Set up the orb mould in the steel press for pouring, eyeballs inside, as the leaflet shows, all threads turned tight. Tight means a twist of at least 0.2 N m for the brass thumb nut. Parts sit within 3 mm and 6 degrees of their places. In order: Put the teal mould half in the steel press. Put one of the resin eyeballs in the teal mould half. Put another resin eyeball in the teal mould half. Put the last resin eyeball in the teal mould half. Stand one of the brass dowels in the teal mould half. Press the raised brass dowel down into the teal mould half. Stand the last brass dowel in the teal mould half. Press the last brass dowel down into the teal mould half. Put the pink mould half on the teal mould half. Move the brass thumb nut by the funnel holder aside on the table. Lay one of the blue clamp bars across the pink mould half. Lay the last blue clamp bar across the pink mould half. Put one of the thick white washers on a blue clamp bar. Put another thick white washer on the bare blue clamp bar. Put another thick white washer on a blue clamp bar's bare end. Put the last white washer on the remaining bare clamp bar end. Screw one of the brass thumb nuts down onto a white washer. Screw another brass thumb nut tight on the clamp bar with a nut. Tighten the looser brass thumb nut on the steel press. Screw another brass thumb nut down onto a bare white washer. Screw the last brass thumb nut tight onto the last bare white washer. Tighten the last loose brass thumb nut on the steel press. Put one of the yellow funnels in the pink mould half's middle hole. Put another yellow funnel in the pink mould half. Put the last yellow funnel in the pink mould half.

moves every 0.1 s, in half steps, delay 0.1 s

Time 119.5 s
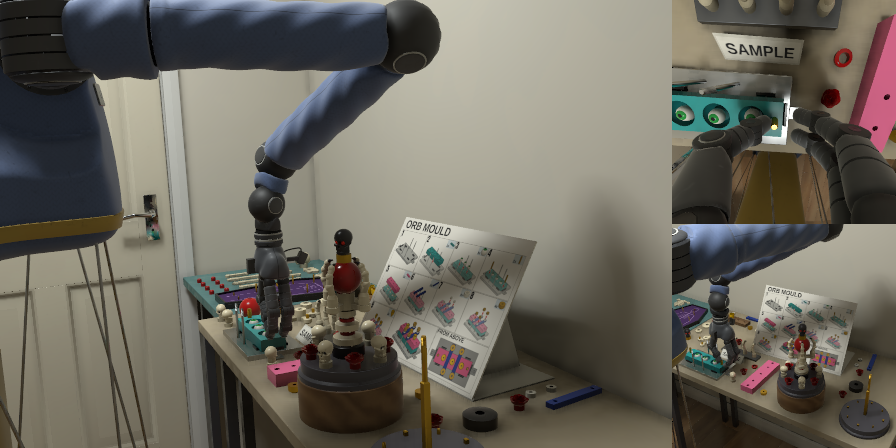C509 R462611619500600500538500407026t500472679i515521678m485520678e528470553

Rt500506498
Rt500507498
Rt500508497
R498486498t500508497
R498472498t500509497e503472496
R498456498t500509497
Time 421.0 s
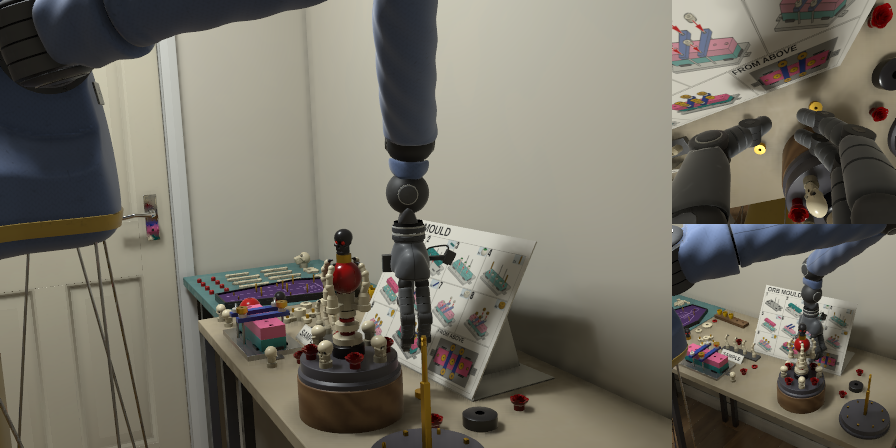C509 R531603564500600500512500401031t500472677i515526678m485526678e519447484

R504526436500438500500e477540436
R496526457500456498500e481552442
R495522477500474498500e488542462
R497514493500488500500e496528485
Re499514494
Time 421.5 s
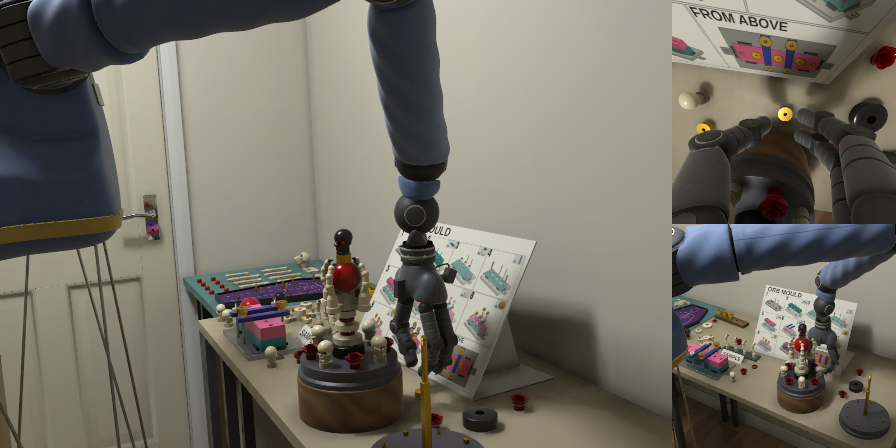C509 R532611551500600500553500415031t500472677i515526678m485526679e514455470

hold
hold
hold
hold
hold
hold
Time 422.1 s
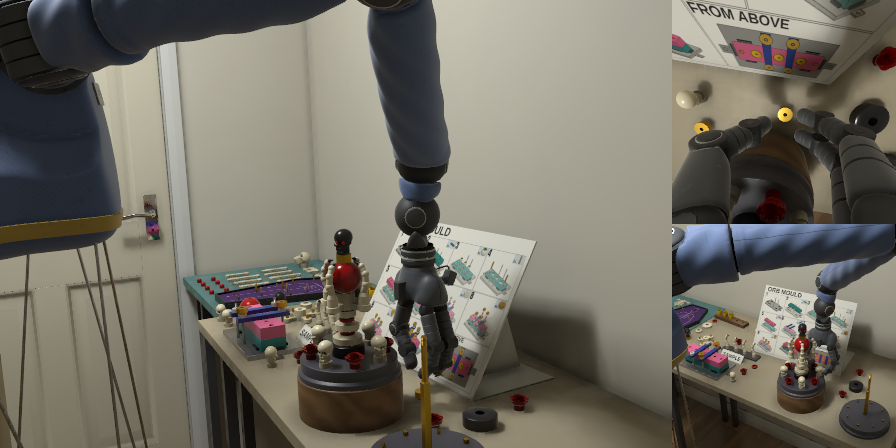C509 R532611551500600500553500415031t500472677i515526678m485526679e514455469

hold
hold
hold
R498496502
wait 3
R496506501e500518498
R496518501e498532490
R496530499e498548490
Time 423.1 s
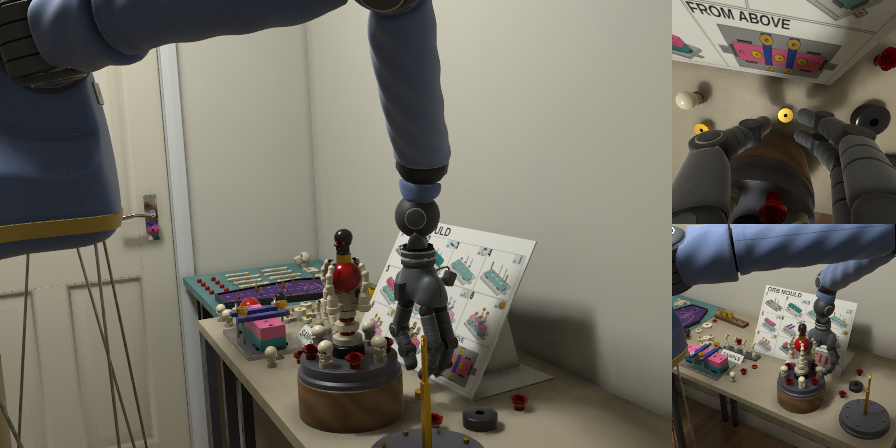C509 R532612551500600500553500415031t500472677i515526678m485526678e514456470

R498538500
R498534500e498552490
R498528502e492552485
R496518499e492540485
R498508502e495524491
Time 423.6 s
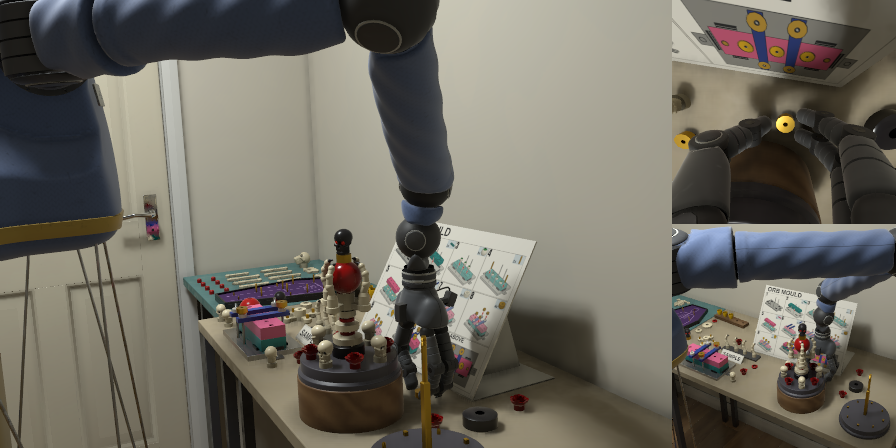C509 R532621551499600500553500415031t500472677i515526678m485526679e513470467

Re497516495
hold
Rm500501500
Rt500505500i500496500m500495500
Ri500495500
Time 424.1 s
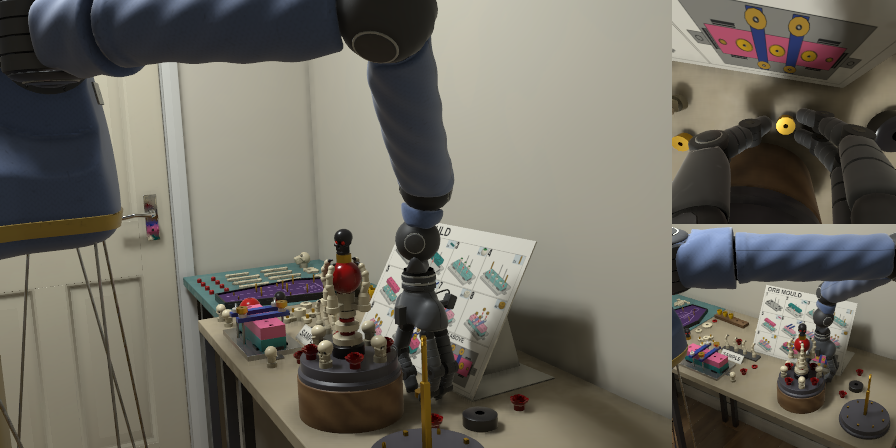C509 R532622551500600500553500415031t500472677i515525678m485526678e513471466

Rt500505500m500495500
Rt500505500i500495500m500495500
Rt500505500i500495500m500495500
Rt500505500i500495500m500495500
Rt500500499i500495500m500499500
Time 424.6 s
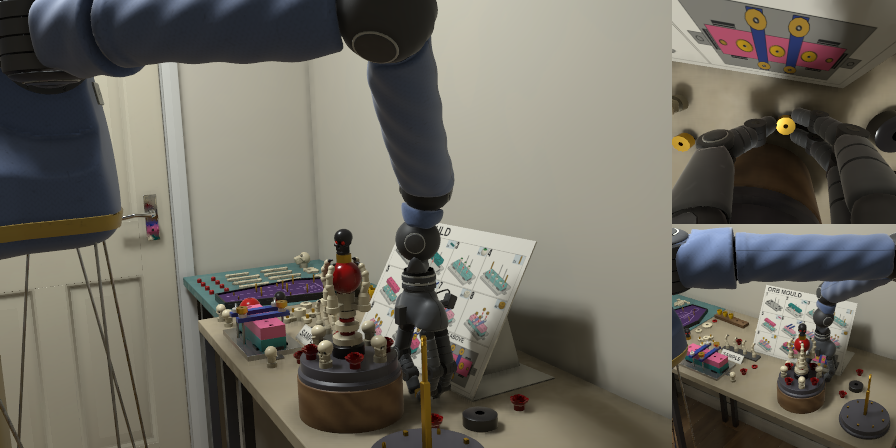C509 R532622551500600500553500415017t500479677i515518678m485520679e513471466

Rt500503499i500499500m500497499
Rt500508497i500496498m500494498
Rt500513496i500494497m500491497
Rt500514495i500492497m500490497
Rm500490496
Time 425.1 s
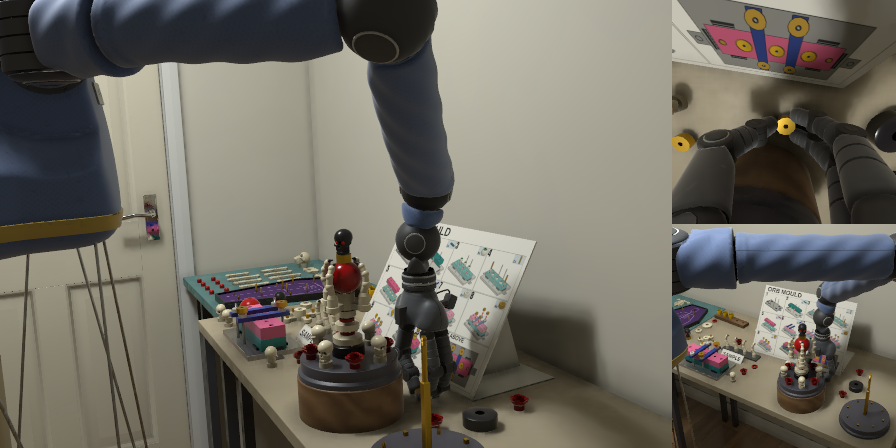C509 R532622551500600500553500415015t500481677i515517678m485519678e513471466

Rm500489496
Rt500511496
hold
hold
R498486502e492514487
R498472502500498498500e486518476
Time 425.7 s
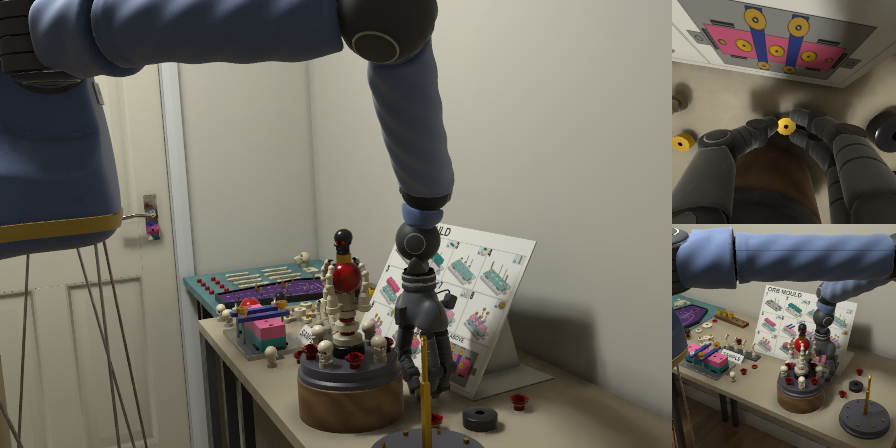C509 R532622551500600500553500415014t500481676i515517678m485519678e513471466

R495454509500492498500
R490442523500486500500
R482440550498478500500
R476450575498472500500
R469458594498468500500
